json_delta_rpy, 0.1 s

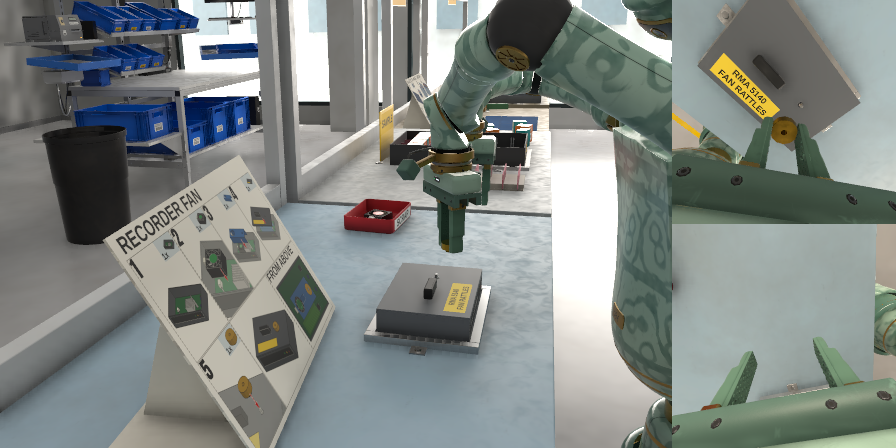R 385 -275 1004, -1 0 -100, -99 16 1, 68. L 418 -22 999, -1 0 -100, 43 -90 0, 27. Camera 449 990 1350, 14 -94 -30, -99 -14 -3

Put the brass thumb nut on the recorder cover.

{"left": {"position": {"x": 6.3, "y": -3.7, "z": 0.6}, "rotation": {"roll": 0.0, "pitch": 0.2, "yaw": 2.9}, "grip": 0.17}}
